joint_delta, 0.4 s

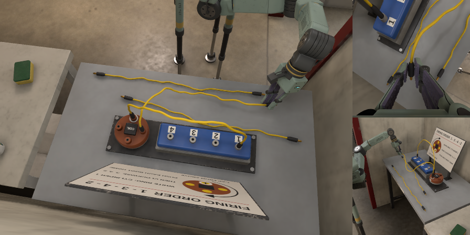R joints -67 109 68 83 66 94 52, 763 141 140, 25 -24 -94, -95 -26 -19, 15. Torso joints 530. Base. Camera 1116 -191 922, -38 0 -93, 6 100 -2

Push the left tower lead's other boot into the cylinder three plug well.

R481432443623486300289485 B500500500
